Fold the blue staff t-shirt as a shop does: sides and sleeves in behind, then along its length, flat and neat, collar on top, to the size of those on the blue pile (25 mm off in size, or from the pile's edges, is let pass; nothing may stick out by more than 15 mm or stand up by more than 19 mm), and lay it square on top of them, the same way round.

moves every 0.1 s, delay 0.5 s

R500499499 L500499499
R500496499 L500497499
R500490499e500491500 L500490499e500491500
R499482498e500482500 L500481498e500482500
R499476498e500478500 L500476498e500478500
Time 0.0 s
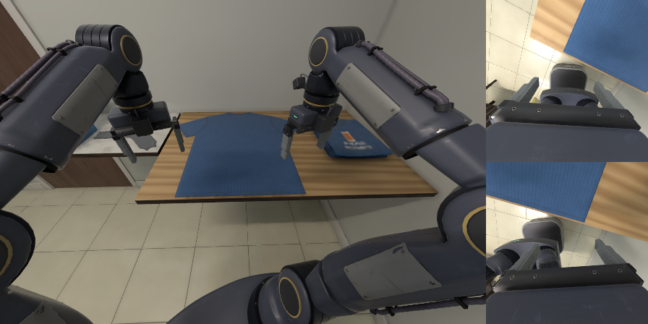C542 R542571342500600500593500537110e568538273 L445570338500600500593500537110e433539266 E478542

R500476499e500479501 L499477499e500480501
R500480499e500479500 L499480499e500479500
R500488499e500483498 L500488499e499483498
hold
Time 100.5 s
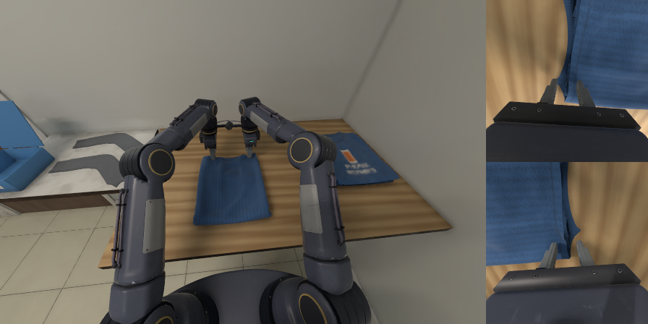C545 R508632399500600498490502599038e544568330 L466631395500600498510498401038e445569321 E494545

R502485498503500501500 L499485498504500500500
R502482498503500500504 L497481497503500500503
R503478497503500500500 L497478496503500500500
R503478496503500500500 L497478496503500500500
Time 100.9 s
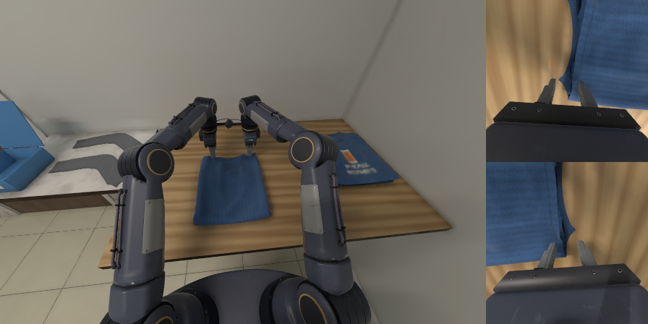C545 R508629401500600503490497599043e544567329 L466629397500600503510503401044e445568320 E494545

R502485497 L498486497
hold
hold
hold
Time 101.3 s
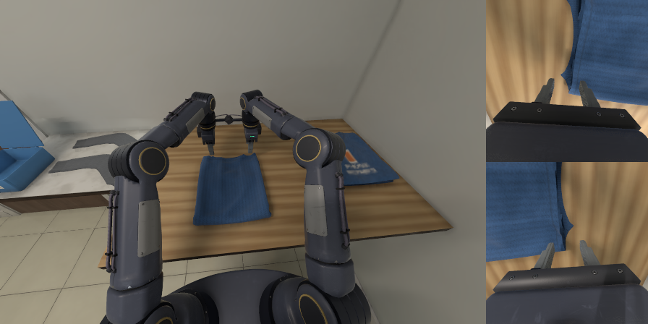C545 R509624401499600507490493599050e545563326 L465623397499600508510508401050e444564317 E494545

R503498494500503501503 L501499498500503501503
R505498488500505501505 L502499498500505501506
R506498485500507501500 L504499497500506500500
R506499483500508502509 L504500497500508500509
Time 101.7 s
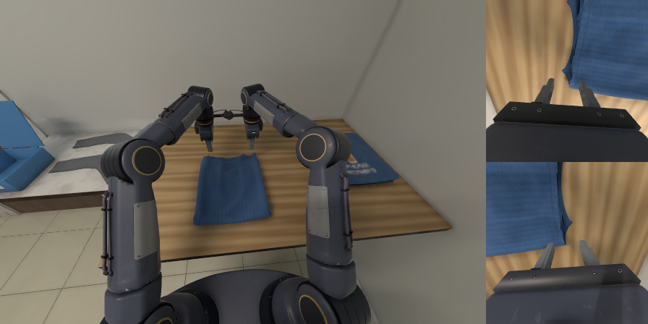C545 R509618400499599510490490599050e546560324 L465618396499599510510510401050e443561315 E494545

R507498482500509502500 L503500497499509501500
R507498481500510502504 L504499497499509501504
R506498479500511502500 L505500497499510501500
R506498478499511502505 L505500497500510501505
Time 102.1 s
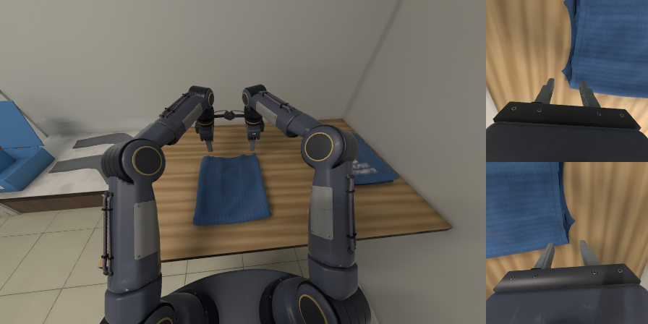C545 R511617397499599510495490599050e548558322 L465618396499599510505510401050e443561315 E494545

R505498476499512502500 L505500496500511500500
R505498475499513502505 L506500496499512500505
R505498475500513503500 L506500496499513501500
R505499475500514503505 L507501496499513501506
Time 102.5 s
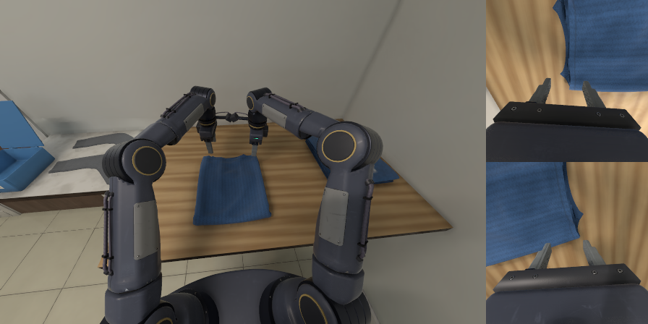C545 R513617390497599510508490599063e553552316 L467618395499600509493509401063e443562315 E494545

R505499475499514503500 L506500496499513501500
R504499474499515503506 L506501496499514501505
R503499475499515503500 L506501495499515501500
R502498475500516503506 L507501495499515501506
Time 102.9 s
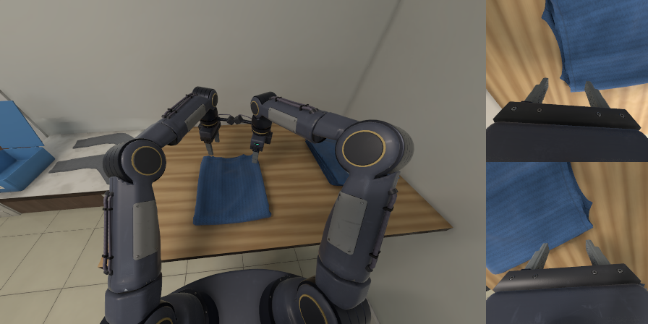C545 R516617379496599510528491596073e558547308 L469618394500600508474508404073e444562315 E494545

R502498476499516503500 L507501496499515501500
R502499476499516503503 L507501496499515501503
R501500476500515502500 L507502495499514501500
R499501477501515501500 L507502495499513500503
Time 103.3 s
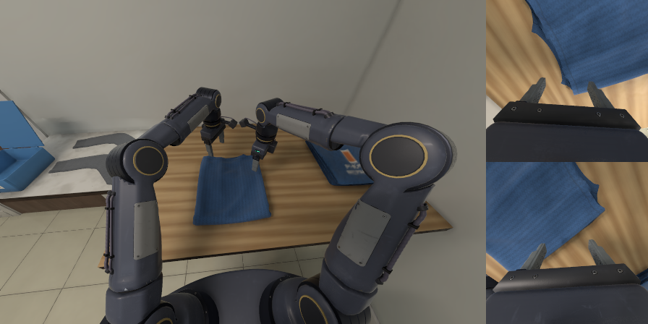C545 R518617369493599511549493587084e562542299 L472619393500600506455506411084e444562316 E494545

R496502478501516501500 L507503495500513500500
R492503479501516501505 L506504496500512500503
R489504479500515501500 L507505496499512500500
R487505480500515501503 L506505495499512500500
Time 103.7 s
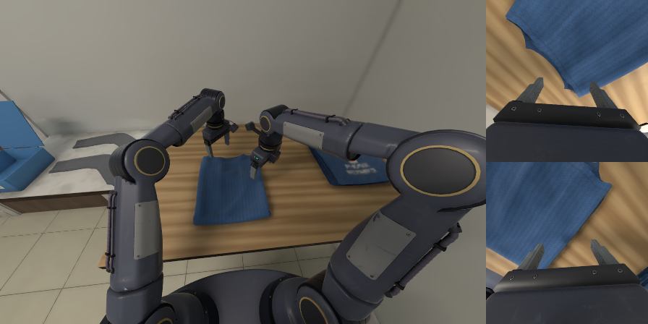C545 R518616359492599512568497573093e565539290 L475619391499600505436503423093e445563316 E494545

R484507480501515501500 L506506495499512500500
R483507480501514501500 L506505496499512500505
R482507482501513501500 L506506496499511500500
R482507483501512501504 L506506496499510500500
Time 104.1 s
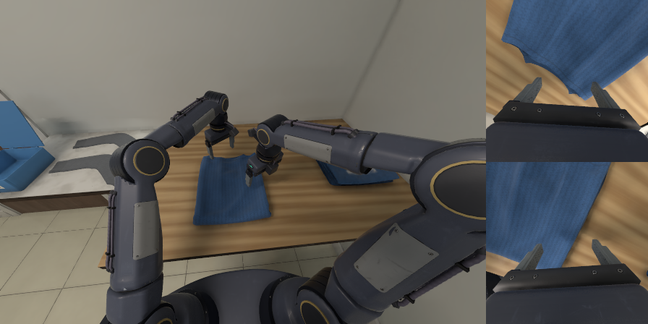C545 R516618350494599516584497555098e567537283 L478621390500600504423502437099e445563316 E494545

R481508484500512501500 L505506496500510500500
R481508485500512501500 L505506496500510500504
R481507487501511501500 L505505496499509500500
R482506488501510501504 L505506496499508500500
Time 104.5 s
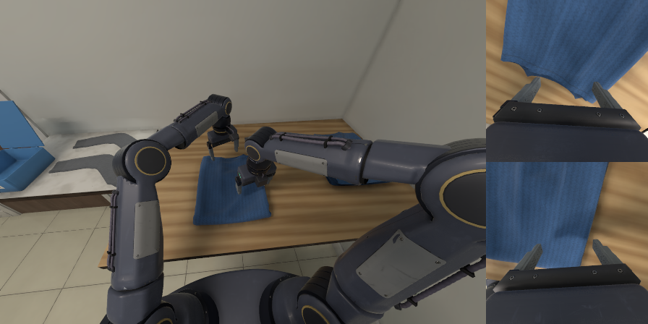C545 R510620343496598518593497537101e565536281 L481624388500600502413501450104e445564317 E494545

R484506489500509501500 L504505497500507500500
R485506489500508501500 L503505497500507500500
R486505491501507501500 L503504497500506500500
R488505493501506501500 L503503497500505500500
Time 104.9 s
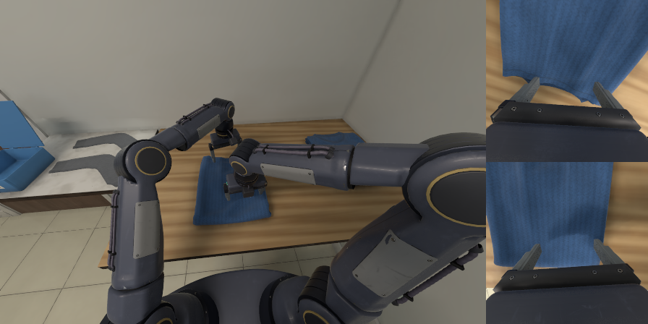C545 R501624335498598519598498518105e561535282 L484627387500600501406501466108e445564317 E494545

R493504495 L502503498
R498504498500501500500 L501503499
R500505499 L500504499
R500507499 L500505499
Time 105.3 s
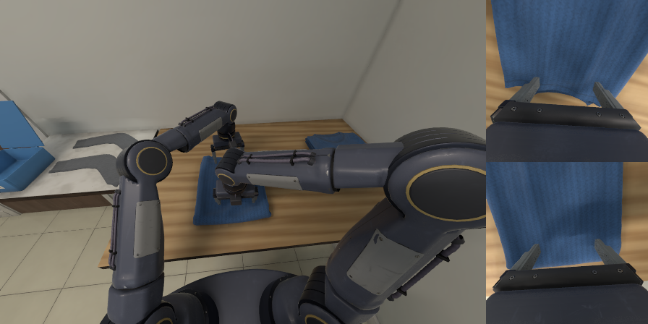C545 R494627331500598520600499504109e556535284 L485629386500600500403500476108e446565318 E494545

R500508499 L500506499
R500508499 L500506499
R501507499 L500506499
R500507499 L500506499
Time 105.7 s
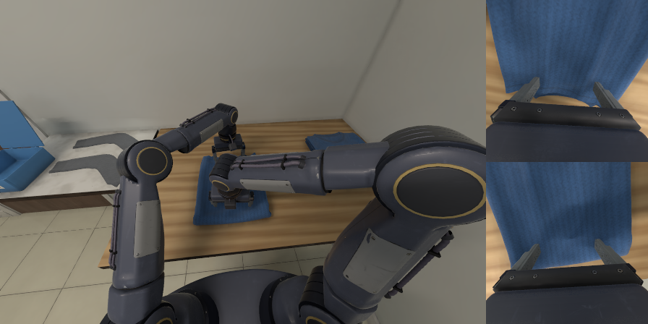C545 R492629330500598521600500500109e553535285 L486631385500600500402500480108e446565318 E494545

R500506499 L500505499
R500504499 L500503499
R500502500 L500501499
hold
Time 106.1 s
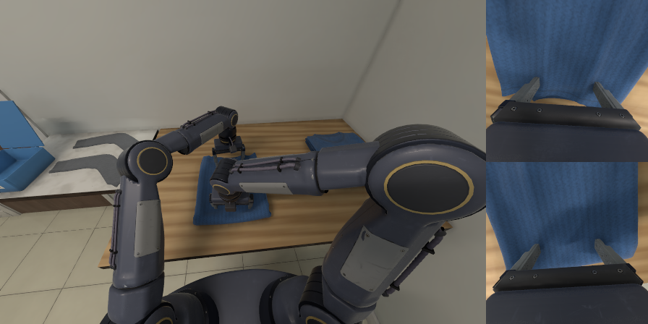C545 R492633330500598521600500500109e551535286 L486634385500600500402500479108e445566319 E494545

hold
R500500499
L500500500
R500501499 L500502500
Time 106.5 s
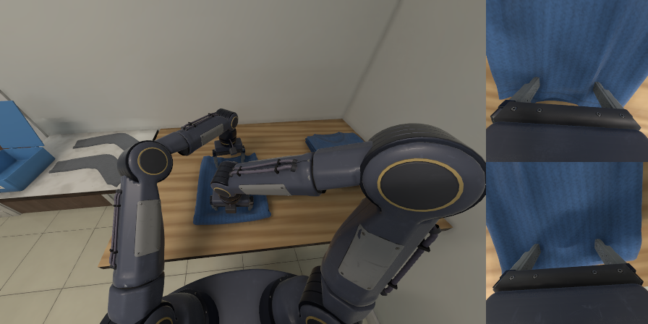C545 R492635329500598521600500500109e550536287 L486636385500600500402500479108e445566319 E494545

R500503499 L500503499
hold
L500501499500500500500
hold
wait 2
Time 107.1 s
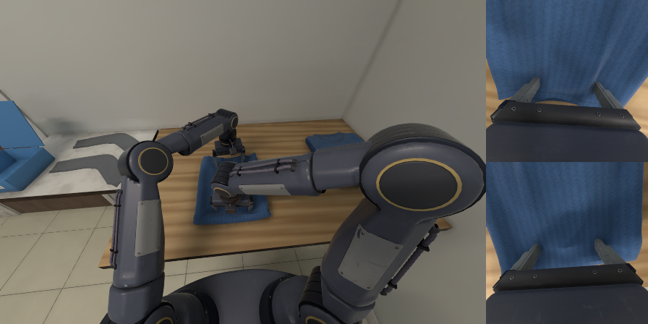C545 R492635330500598521600500500109e550536287 L486636385500600500402500479108e445567319 E494545

R500502500 L500502499
R502502500500498500500 L498502499500498500500
R504501500500496500500 L496502499500496500500
R507502499500494500500 L494502498500494500500
R509502499500493500500 L492502497500492500500
R510501500500491500500 L490502496500491500500
R511502501500490499500 L489502496500489500500
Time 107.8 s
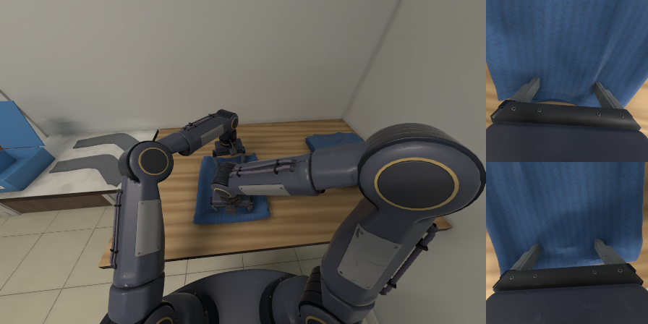C545 R492636330500598521600500500109e550536287 L486637385500600500402500479108e445567319 E494545

R511502501500489499500 L488502495500488500500
R512501501500488500500 L488502494500488500500
R512501501500488500500 L489502494500488500500
R512502502500488499500 L489501493500488500500
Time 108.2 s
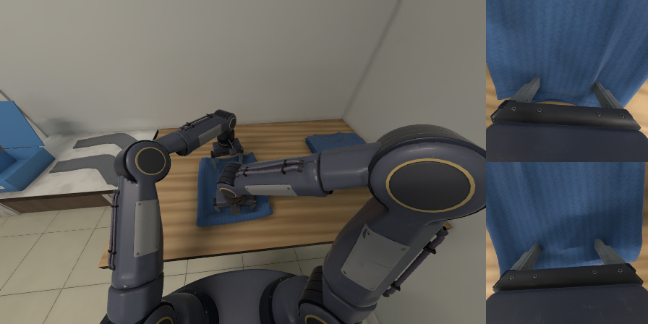C545 R494636330497598521600501509109e553536287 L484637385500600500405500470108e444566319 E494545

R512502503499488499500 L488502492500488500500
R511501503500488500500 L489502493500488500500
R510502504500489500500 L490502493499488500500
R510502504500489499500 L490502492499489500500
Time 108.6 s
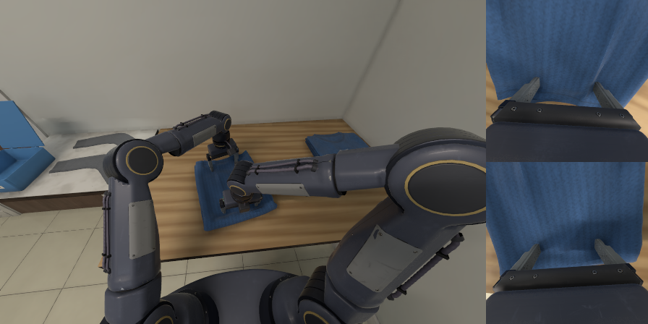C545 R499636331494598520597501526109e558536285 L479637383500600500411500455108e441563317 E494545

R510501504500490499500 L491502492500490500500
R509502503500490500500 L492502492500490500500
R507502503500492500500 L493501493500491500500
R506501503500494500500 L494502494500493500500
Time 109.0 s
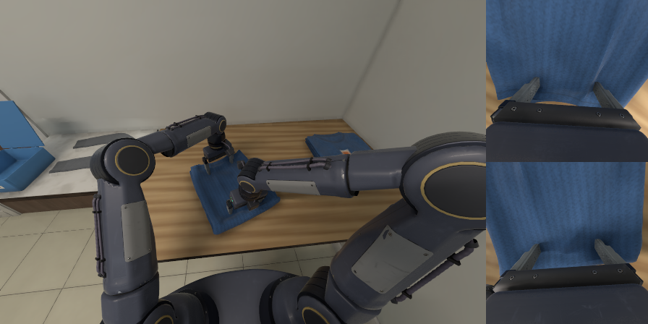C545 R503636332491598519592500540109e562536284 L475637381500600500419500442108e439560314 E494545

R504501501500496499500
hold
R500502499
hold
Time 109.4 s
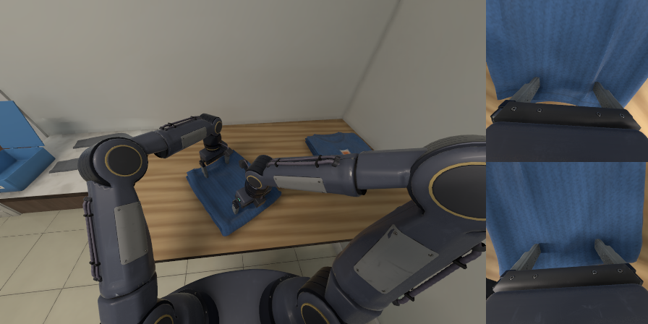C545 R507636334488598517584500555109e565536283 L471637378500600500429500429108e436558311 E494545

hold
R503501501500497500500 L497502496500497500500
R505502502500494500500 L495501494500494500500
R505502503500493500500 L494501493500493500500
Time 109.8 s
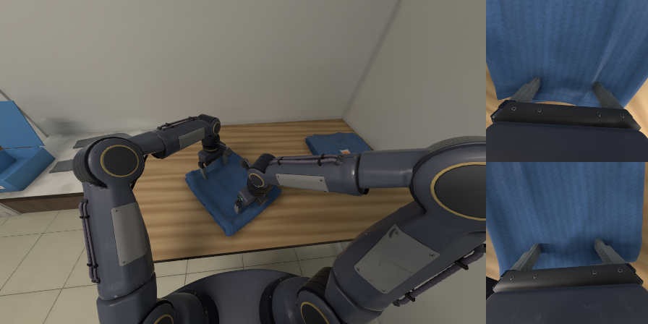C545 R508636335488598517581500558109e566537283 L470637377500600500432500426108e436557310 E494545

R505501504500493500500 L495502493500492500500
R506501504500492500500 L495502493500492500500
R506502504500492500500 L494502492500492500500
R506502505500492499500 L494502491500492500500
R506502505500491499500 L494502491500491500500
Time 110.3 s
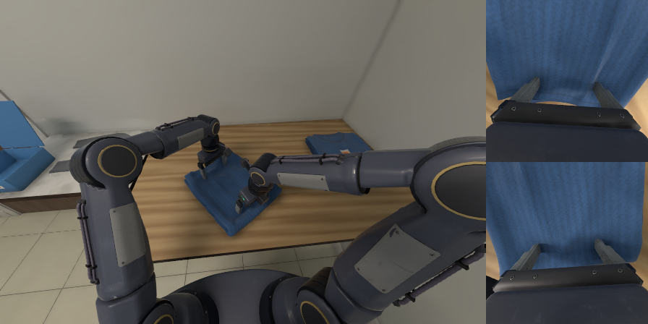C545 R508636336487598517580500561109e566537283 L470637376500600500435500424108e435556309 E494545

R506502506500491500500 L494501491500490500500
R506501506500491500500 L495502490500490500500
R505502506500490500500 L495502490500491500500
R505502506500490500500 L495501490500491501500
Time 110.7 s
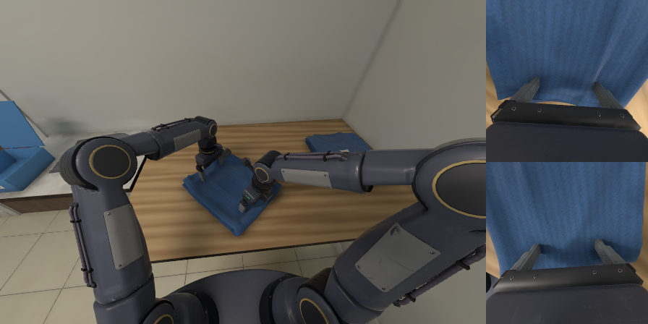C545 R510636338485598515572501570109e568537284 L468637373500600500444500417108e434554307 E494545

R505501507500490500500 L495502489500490501500
R505502508500490499500 L495502488500489500500
R505502508500489499500 L496501488500489500500
R504501508500489500500 L496501488500489500500
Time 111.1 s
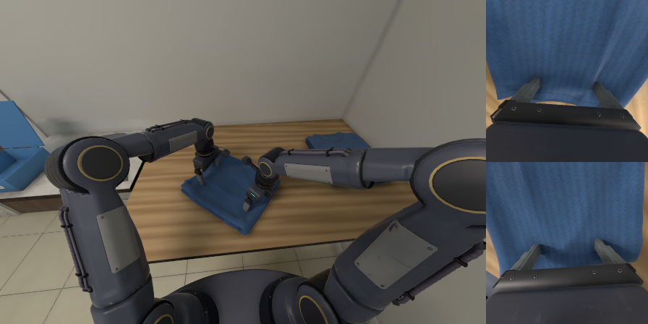C545 R512636340484598513563500577109e569538285 L466637371500600500455500411108e433552304 E494545

R504502508500489500500 L497502487500489500500
R504502509500489500500 L497502487500488500500
R503501509500488500500 L497501487500488500500
R503502509500488500500 L497502486500489500500
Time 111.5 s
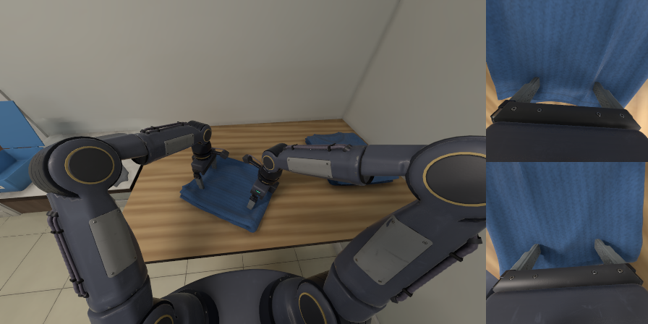C545 R515636344482598510550500587109e570539287 L463637366500600500470500405108e432549300 E494545

R502502510500488500500 L498502486500488500500
R502501510500488500500 L499501486500488500500
R501502510500488500500 L499501485500488500500
R501502510500488500500 L499502484500487500500
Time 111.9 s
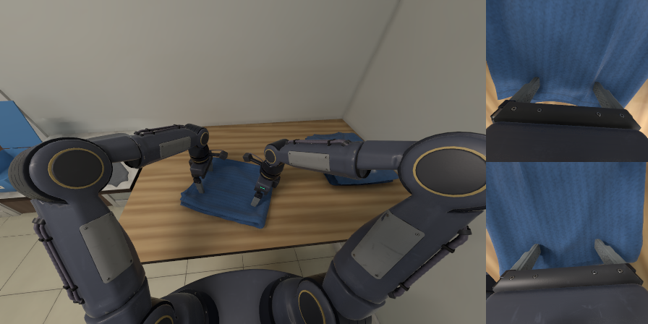C545 R516636347481598507537500593109e570540290 L462637362500600500483500401108e431547296 E494545

R500501510501487500500 L500502485500487500500
R499502511501487500500 L501501485500487500500
R499502511500487500500 L502501485500487501500
R498501510500487500500 L502502485500487501500
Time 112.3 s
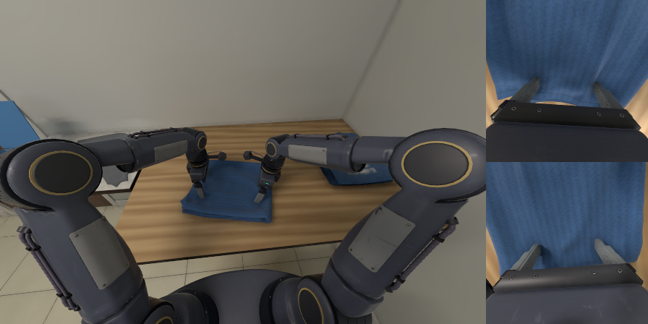C545 R517636351480598504520501598109e571542294 L461637357500600500500500400108e431544292 E494545

R497502510500487500500 L503502485500487500500
R497502510500487500500 L503501485500487500500
R497502511500487500500 L504502485500487500500
R496501511501487500500 L505502485500487500500
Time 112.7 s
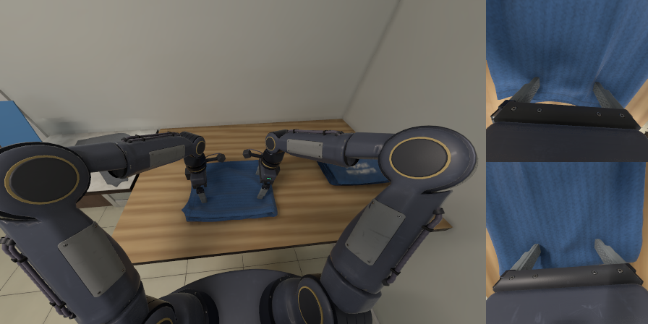C545 R517636356479598500500500600109e571544299 L461637350501600500521500402108e431542288 E494545

R495501510501487500500 L505501486499487500500
R494502509500486500500 L506501486500487500500
R494502509500486500500 L506502486500487500500
R493502509500487500500 L507501486500487501500
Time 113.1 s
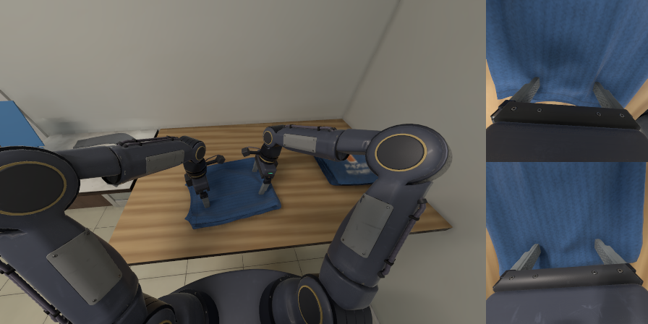C545 R516636361480598495481501598109e570547305 L462637345500600500539500408107e431540284 E494545

R493502509500487500500 L507501486500487501500
R493501508500487500500 L508502487500487500500
R492502507500487500500 L508502488500487500500
R491502507500487500500 L509501488500487500500
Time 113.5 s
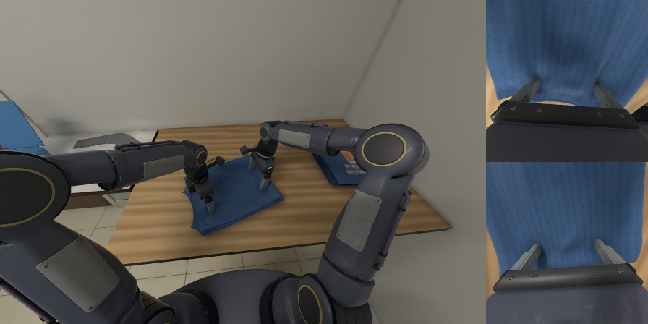C545 R514636365481598492463500593109e569551311 L465637339500600500556500417108e432539280 E494545

R491501506501487500500 L509501487500487500500
R491502505501488500500 L509502488500488500500
R490502504500487500500 L510502488499488500500
R490502503500487500500 L510501488499487500500
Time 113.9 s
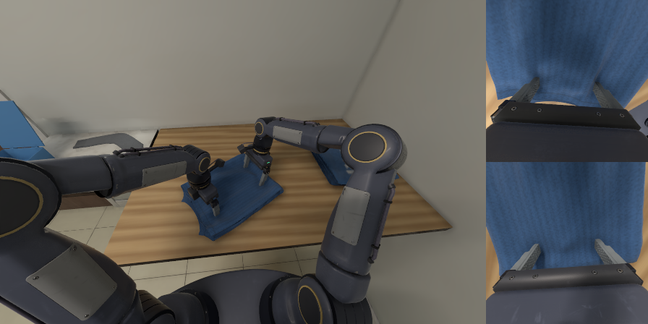C545 R511636369483598488446501584109e566555316 L468637334500600500571500429107e432537277 E494545

R490502502500488500500 L510501488500487501500
R490501501500488500500 L510501487500488501500
R490502500500488500500 L511501488500489500500
R490502499500488500500 L511502489500489500500
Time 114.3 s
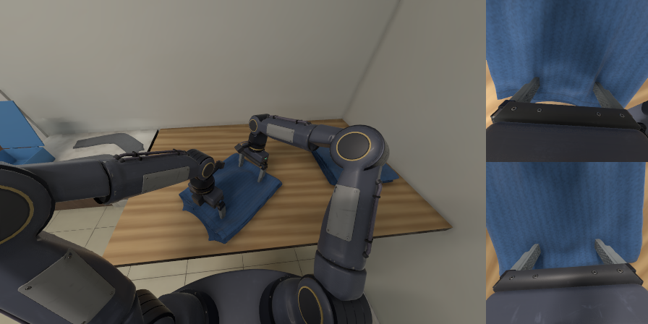C545 R508636372485598486431500573109e563558321 L471637330500600501582500443107e434536275 E494545

R490501498500489501500 L510502489500489500500
R490502497500489501500 L511501489499489500500
R490502497500489500500 L510501489499489500500
R490501497500489500500 L510501489500490500500
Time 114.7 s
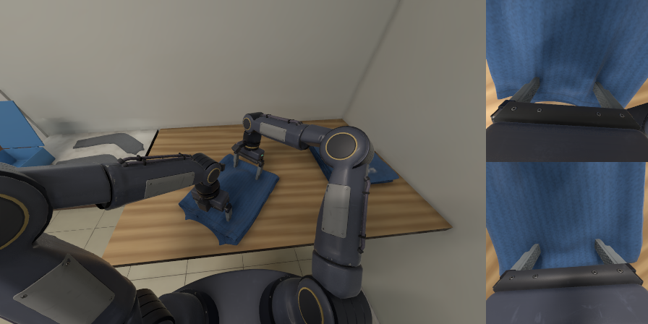C545 R504636374488598483420500559109e559561324 L476637325500600500591500459107e435536273 E494545

R490501495500489500500 L510501490500490500500
R490502494500490500500 L511501490500490500500
R491502494500490500500 L510502490500490500500
R491501494500490500500 L510502490500491500500
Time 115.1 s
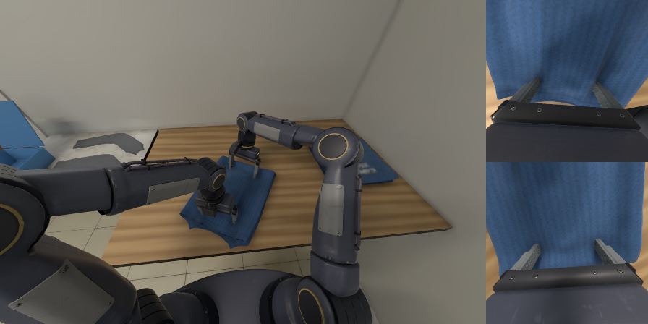C545 R500636373490598481411500545109e556563327 L480637321500600500597500475108e437535272 E494545

R491502494500491500500 L510501491499491500500
R492502493500491501500 L509501491499491501500
R492501492500491501500 L509501491500492501500
R492502492500492500500 L509502491500492500500
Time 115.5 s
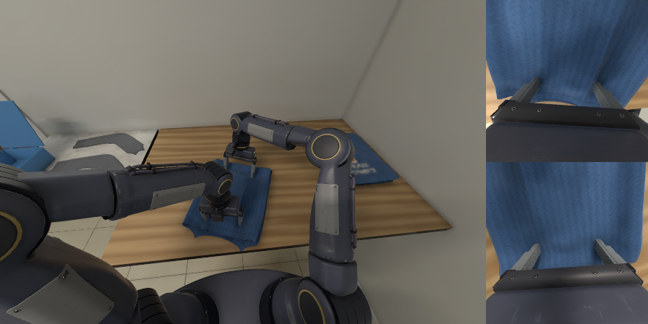C545 R496636372494598480405500531109e553565328 L484637317500600500599500489108e438535271 E494545

R492502492500492500500 L508502492499492500500
R493501492499492500500 L508501493499493500500
R493502492499493500500 L508501493500493500500
R493502492500493500500 L507501493500494500500
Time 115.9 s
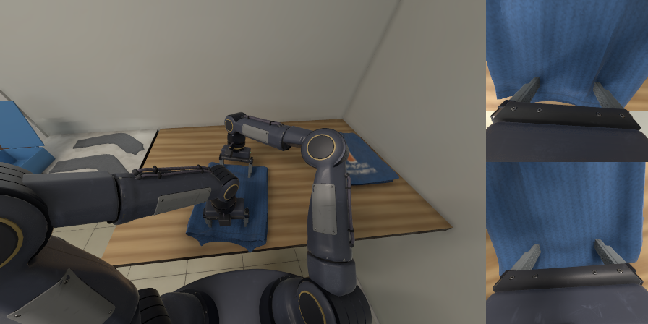C545 R493636370496598480402500518109e551565328 L488637314500600500600500503108e441534270 E494545

L505501495500496500500
L502502497
hold
L500501498
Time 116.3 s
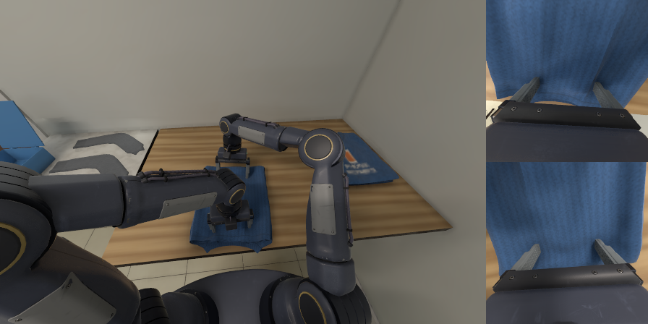C545 R490636367499598479400500507109e549565329 L492637312500600500599500514107e442534270 E494545

hold
hold
hold
hold
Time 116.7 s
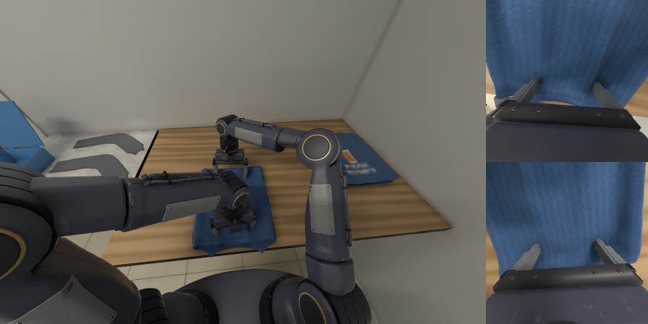C545 R488636366500598479400500501109e548565329 L494637310500600501598500521107e443534269 E494545

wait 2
R500501496 L501501496
R500501494 L501501494
R500502492 L501501492
R500502491499499500500 L501501491
R500501490 L501501490
R501502489 L501502490499499501500
R501502489500499500500 L502501489
R501501488 L502501488
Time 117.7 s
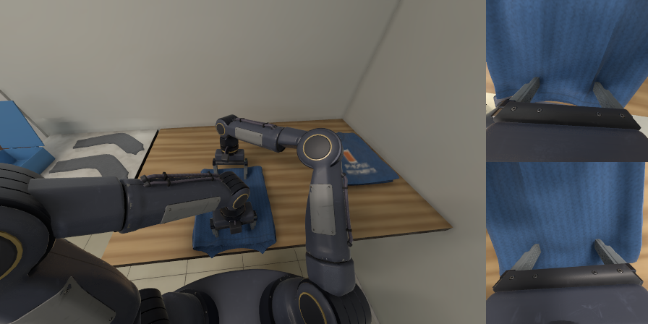C545 R488636365500598480400500501109e548565328 L494637309500600501598500521108e443534268 E494545

R500501488 L501502488
R500502489 L501502489
R501502490 L501501490
R501501490 L501501490499499500500
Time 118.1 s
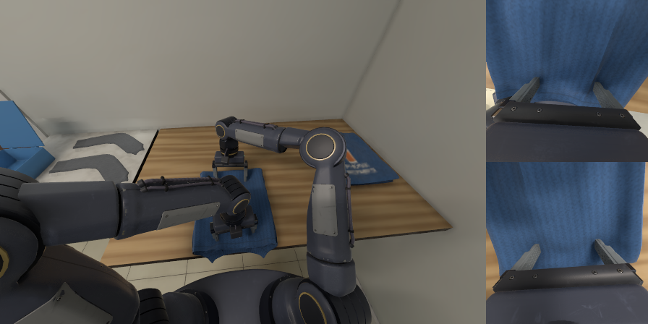C545 R488636362500598479400500500109e549563327 L494637306500600500598500521108e443533267 E494545

R501501491499499500500 L501501491
R500502493 L501501493
R500502496
R500501497500500500500 L500502497
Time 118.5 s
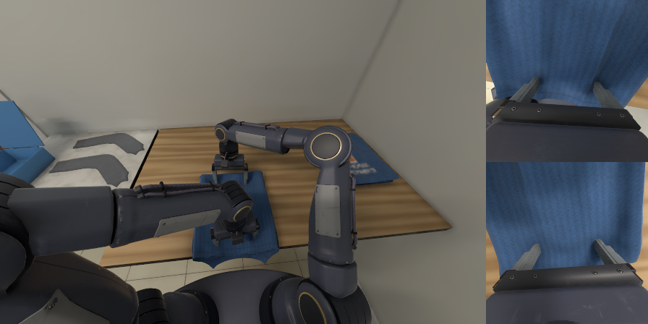C545 R488636358500598480400500499109e550561326 L495637302500600500598500522108e442533266 E494545

hold
hold
hold
hold
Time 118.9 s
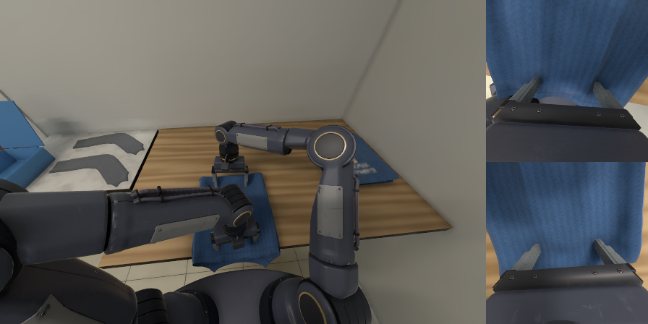C545 R489636355500598479400500498109e551560325 L495637299500600500597500523108e441533265 E494545

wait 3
R500493498 L500492498
R500485498 L500484498
R500482499500501500500 L500482498500502500500
R501483499501502500496 L499484499501504500500
R502484499502505500500 L498486500501507501500
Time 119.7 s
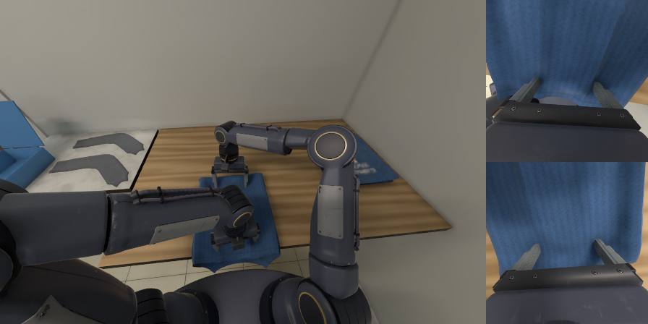C545 R488636355500598479400500498109e551560324 L495637299500600500597500523108e441533264 E494545

R503485498502507500492 L497488500501510501495
R506487497503509500500 L495489501501512501500
R510487496503509500495 L492489501501513501491
R513487494503510500500 L490489502501514500500
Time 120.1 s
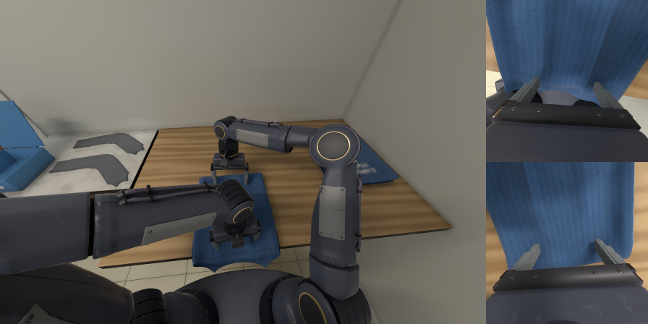C545 R489631355500598479400500499109e552559323 L495631299500600500598500521108e439533262 E494545

R515488493504511500495 L488490503501514500491
R517489493504511500500 L486491504502515501500
R518490492504511500495 L484491504502516501495
R517492491504512500500 L483493505501516501500
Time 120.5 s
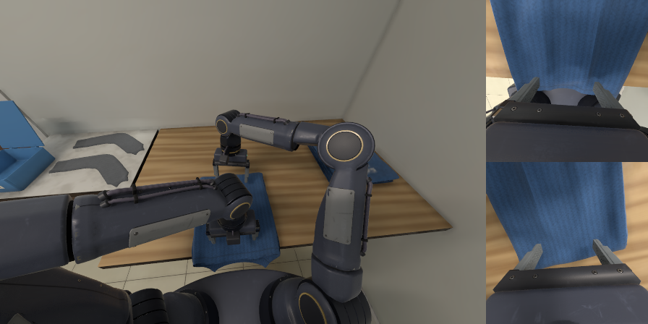C545 R491625354498599483401500510097e554555319 L494626299499600501600501506108e435533260 E494545

R516494490504512500497 L483494506501516501496
R515497491504514500500 L484495506502517501500
R513498491503516501500 L485497506502517501497
R512499491503517501500 L487498507502518502500
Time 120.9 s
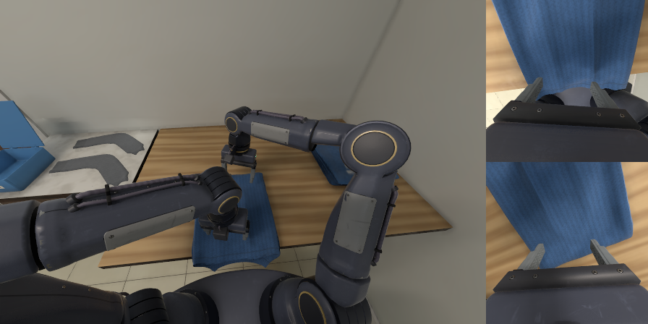C545 R497620351496599489404499526087e560549311 L488621301499600504599501483090e430534257 E494545

R512499490503518500496 L488499509502519502500
R511500490502518500500 L489499509502518502500
R510500490502518501500 L489500509502518503496
R510500490503517500500 L491500510502518503500
